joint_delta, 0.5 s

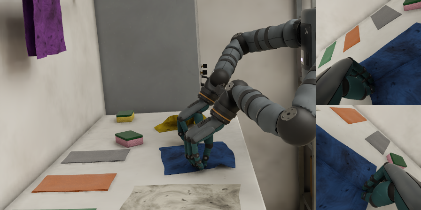R joints 82 46 -109 115 34 -56 83, 451 -101 17, 0 5 -100, 99 17 1, 2, tips 15 33 126, 21 49 125, 4 50 126, -13 47 121, -28 49 109. L joints 39 39 -63 122 17 -90 76, 421 103 16, 2 -5 -100, -99 -16 -2, 1, tips 15 -37 126, 21 -54 125, 4 -50 126, -12 -47 122, -28 -49 109. Torso joints 774. Camera 380 1201 401, 13 -97 -19, -99 -11 -8

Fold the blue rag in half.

R494500497498496502503498t507549473i497475486m501489493r500500500l500500500 L496500497497497503501499t502479491i499513496m501505496r500500500l500500500
